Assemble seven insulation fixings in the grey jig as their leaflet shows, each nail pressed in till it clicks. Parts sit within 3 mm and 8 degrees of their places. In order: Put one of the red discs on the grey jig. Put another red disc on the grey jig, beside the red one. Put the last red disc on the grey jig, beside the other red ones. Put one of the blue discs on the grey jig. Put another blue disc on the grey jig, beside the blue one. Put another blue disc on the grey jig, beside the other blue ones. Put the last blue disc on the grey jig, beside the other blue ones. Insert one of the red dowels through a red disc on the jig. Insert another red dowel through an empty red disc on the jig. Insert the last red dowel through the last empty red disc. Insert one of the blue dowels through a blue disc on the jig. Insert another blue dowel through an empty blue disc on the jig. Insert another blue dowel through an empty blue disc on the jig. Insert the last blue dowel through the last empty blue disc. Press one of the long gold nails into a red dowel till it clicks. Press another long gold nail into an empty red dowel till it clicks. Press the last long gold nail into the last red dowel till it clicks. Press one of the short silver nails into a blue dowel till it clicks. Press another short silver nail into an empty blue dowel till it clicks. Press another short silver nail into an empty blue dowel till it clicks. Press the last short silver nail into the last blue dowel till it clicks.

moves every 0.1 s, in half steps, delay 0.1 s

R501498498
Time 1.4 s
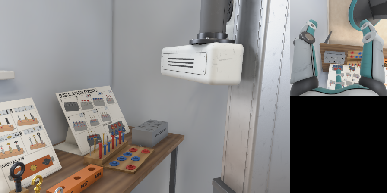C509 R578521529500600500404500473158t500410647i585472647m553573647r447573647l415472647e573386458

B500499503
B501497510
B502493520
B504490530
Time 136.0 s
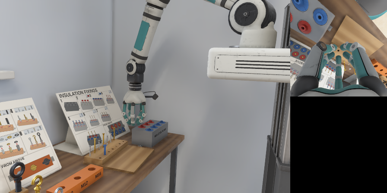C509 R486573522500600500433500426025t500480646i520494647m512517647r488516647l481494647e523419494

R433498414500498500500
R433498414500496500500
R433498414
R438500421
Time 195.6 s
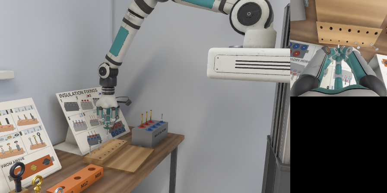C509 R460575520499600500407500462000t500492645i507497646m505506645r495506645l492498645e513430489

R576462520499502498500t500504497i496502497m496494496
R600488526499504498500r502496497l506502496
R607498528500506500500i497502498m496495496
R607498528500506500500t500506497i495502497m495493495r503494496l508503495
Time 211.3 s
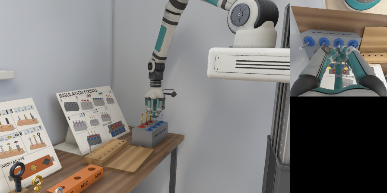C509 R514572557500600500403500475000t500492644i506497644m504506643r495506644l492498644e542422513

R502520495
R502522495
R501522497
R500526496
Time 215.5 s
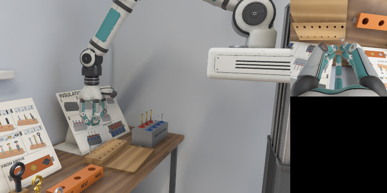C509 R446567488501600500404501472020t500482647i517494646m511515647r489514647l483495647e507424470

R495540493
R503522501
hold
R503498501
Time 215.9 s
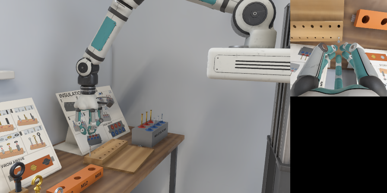C509 R445573486500600500404500472020t500482647i517494646m511515647r489514647l483495647e505429470

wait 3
R503498503
R504498505
hold
hold
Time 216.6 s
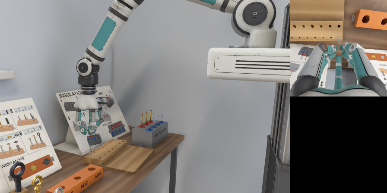C509 R445573487500600500404500472020t500482647i517494646m511515647r489514647l483495647e505429470

hold
R508522499
R513548495
R511560496
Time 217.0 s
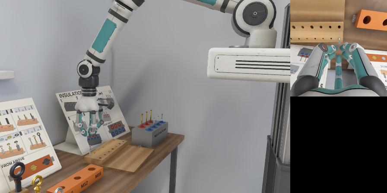C509 R446576487500600500404500472020t500482647i517494646m511515647r489514647l483495647e505430470

R508554499
R506540500
R504524500
hold
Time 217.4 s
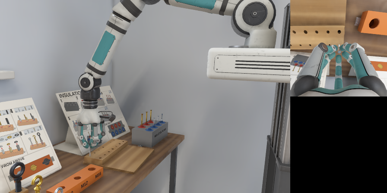C509 R447588486500600500404500472020t500482647i517494646m511515647r489514647l483495647e501439471

R503500501
Rt500502500i499500500m499498500r502498500l502500500
Rt500506500i496501500m497496500r504495500l505501500
Rm497496500
Rt500506500i495502500m496495500r504495499l505502500
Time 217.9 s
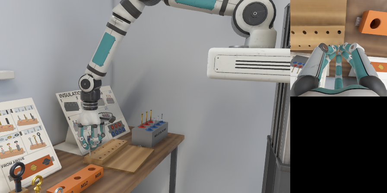C509 R447588486500600500404500472014t500486647i516495647m509513647r491512647l485495647e501440471

Ri495502500r502497499l505502500
Rt500501499i497501499m499498499l502501499
Rt500506496i493502496m495493495r505493495l508502495
Rt500510494i488504492m492489491r509488491l513504491
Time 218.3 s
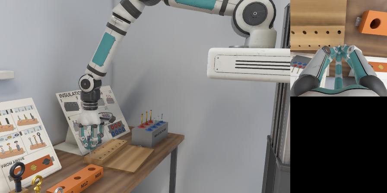C509 R448588486500600500404500472008t500489647i512496647m507510647r493510647l488496647e501440471

Rt500510494
R503490501t500512492i487505491m491488490r510486489l516505489
R503484501t500511493i487504491m491489491r510487490
Rt500511493i486505490m490487489r510486489l515505489
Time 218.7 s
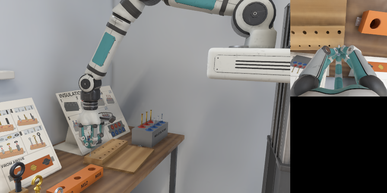C509 R448587486500600500404500472000t500492645i508497644m505506644r496506645l492498644e502438471

R501494502t500512492i486505489m489486488r511485487l517505488
Ri485505489
Ri486505490l516504489
R502496499
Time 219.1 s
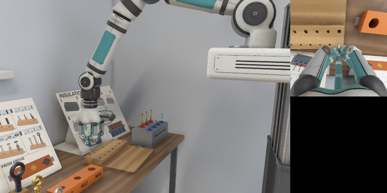C509 R447586486500600500404500472000t500492645i508497643m505506644r496506644l493498644e502438471

R502486499m490486488
R503474501
R503458501
R505442502
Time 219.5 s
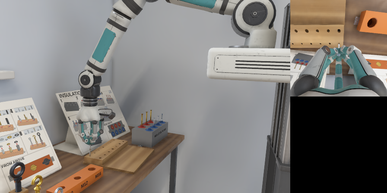C509 R447582486500600500404500472000t500492645i508497643m505506644r496506644l493498644e503434470

R512424508
R524420517
R549444539
R572478560
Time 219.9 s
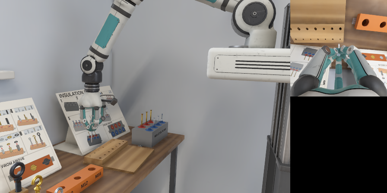C509 R451567489499600500404499472000t500492645i508497643m505506644r496506644l493498644e510421472

R583496571
R587498570
R587498570502502499500i487505491m490485487r511484487
R587498570
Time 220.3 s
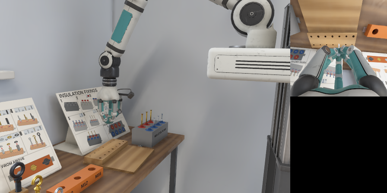C509 R469566504500600500404499473000t500492645i508497643m505506644r496506644l493498644e518415482

R585498570
R584500568500502500500
R584498568
R585498570l517504488
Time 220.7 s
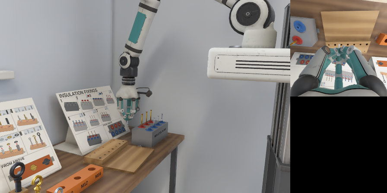C509 R487566519499600500403499474000t500492645i508497643m505506644r496506645l493498644e527412492

R579500572501502497500
R572498575
R557498570
R543500561500500500500
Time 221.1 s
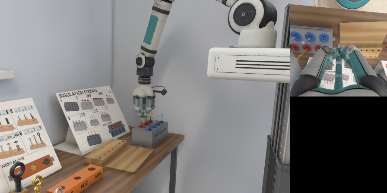C509 R504566535500600500403500475000t500492645i508497643m505506644r496506645l493498644e536413502

R528504545
R517508528
R507506512
hold
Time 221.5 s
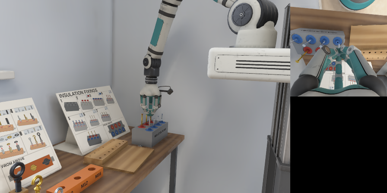C509 R509567544500600499403500475000t500492645i508497643m505506644r496506645l493498644e539415506

Rm489484486l517503488
hold
Ri488505492
hold
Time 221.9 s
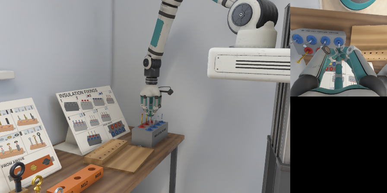C509 R509567544500600500403500475000t500492645i508497643m505506644r496506644l493497644e538415506

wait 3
R501498497
R500498496
hold
Rt500512493l517505488
hold
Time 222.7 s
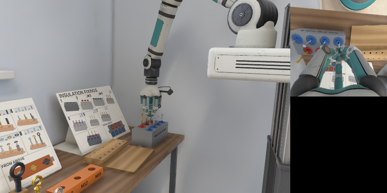C509 R508567544500600500403500475000t500492645i508497643m505506644r496506644l493497644e538415506

hold
R501504502i489505493m490484486r510485487
R500508504i490505494r509485488l516504489
R501512502t500511493m491485487r509486488l515504489
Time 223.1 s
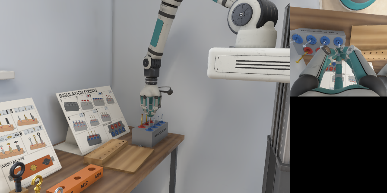C509 R508568544500600500403500475000t500492645i508497643m505506644r496506644l493498644e538415506

R500512500i491504495r509486489
R502514499t500510494i492504495m491485488r508487489l514504490
R502514499t500511493i490505494m490484487r509486488l515504489
R502516499t500510494i492504495m491485488r508487490l514504490
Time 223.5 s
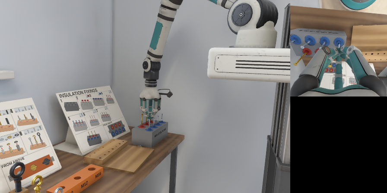C509 R508571544500600500403500475000t500492645i508497644m505506644r496506645l493498644e537418507

R502516499t500508495i495503497m493488490r506489492l511503492
R503520497i494503497m492487489r507489491l512503492
R503522497t500510494i492504495m491485488r508487490l514504490
R503522497t500512493i490505494m489484486r510485488l516504489
